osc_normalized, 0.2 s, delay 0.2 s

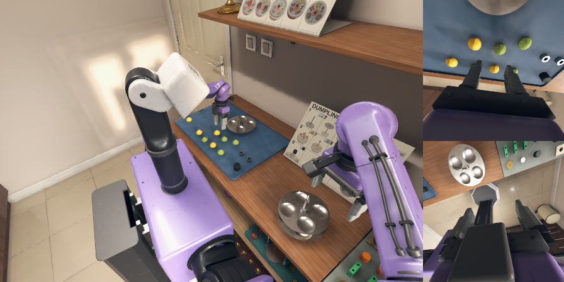R 369 -209 398, 0 0 -100, 0 -100 0, 94. L 426 525 111, -15 -6 -99, 17 -98 4, 51. Base. Camera 22 -379 863, 27 71 -66, 90 -43 -10

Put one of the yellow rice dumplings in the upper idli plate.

[0.000, 0.000, 0.000, 0.000, 0.000, 0.000, -1.00, 0.001, 0.031, -0.052, -0.002, 0.010, 0.019, -0.08, 0.000, 0.000, 0.000]
